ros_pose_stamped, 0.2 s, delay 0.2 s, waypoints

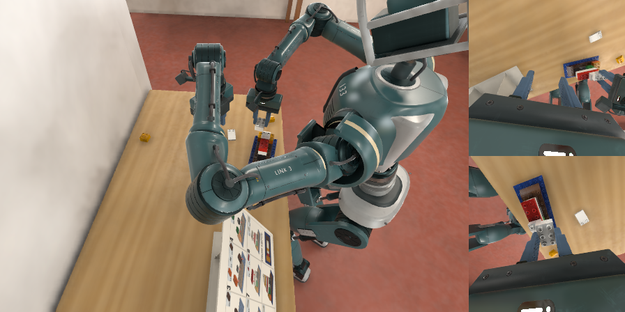R 338 80 170, 1 0 -100, 93 37 1, 30. L 357 298 303, 0 -1 -100, -1 -100 1, 50. Base. Camera 1 650 815, 38 -48 -79, -77 -64 2
right_pose: {position: {x: 0.3385, y: 0.0796, z: 0.1700}, orientation: {x: 0.559, y: 0.829, z: 0.002, w: 0.005}}
right_gripper: {position: 0.0305}
left_pose: {position: {x: 0.3565, y: 0.2982, z: 0.3028}, orientation: {x: 1.000, y: -0.004, z: 0.002, w: 0.006}}
left_gripper: {position: 0.0505}
base: {forward: 0.0000, left: 0.0000, turn_left: 0.000}

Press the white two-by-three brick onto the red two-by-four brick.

right_pose: {position: {x: 0.3008, y: 0.1029, z: 0.1600}, orientation: {x: 0.530, y: 0.848, z: 0.002, w: 0.004}}
right_gripper: {position: 0.0004}
left_pose: {position: {x: 0.3560, y: 0.2985, z: 0.3026}, orientation: {x: 1.000, y: -0.004, z: 0.002, w: 0.006}}
base: {forward: 0.0001, left: -0.0002, turn_left: 0.000}
